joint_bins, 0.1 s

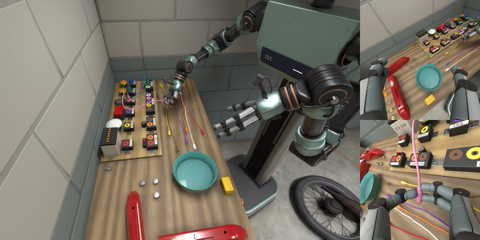R joints -23 52 111 64 -35 107, 473 -339 88, 64 36 -68, 0 -88 -47, 4, tips 0 -12 128, 12 9 130, -12 10 130. L joints 22 4 136 41 -109 60, 498 115 365, 56 -56 -61, -79 -57 -22, 126, tips 0 75 145, 12 -74 147, -12 -74 147. Torso joints 783. Base. Camera 811 386 710, -37 -64 -67, -88 48 2

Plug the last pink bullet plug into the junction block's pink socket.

120 131 124 141 152 106 0 128 128 128 128 128 128 128 128 128 128 128 128 128 128 128 255 128 128 128 128 128 128 128 128 128 128 128 128 128
